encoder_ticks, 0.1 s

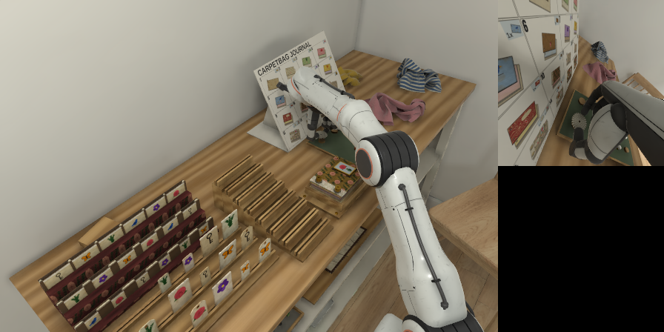R joints 32 45 57 -59 78 55, 647 -500 834, 0 0 -100, -13 -99 0, 20, tips 24 38 154, 24 94 157, 9 63 91, -14 60 82, -31 59 74. Torso joints 326. Base. Camera 92 474 1634, 52 -56 -65, -75 -66 -3
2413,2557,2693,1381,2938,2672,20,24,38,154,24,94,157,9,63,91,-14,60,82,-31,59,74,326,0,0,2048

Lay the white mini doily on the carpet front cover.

2407,2550,2697,1365,2971,2692,4,24,41,153,24,90,155,9,63,92,-14,60,81,-30,59,74,326,0,0,2048
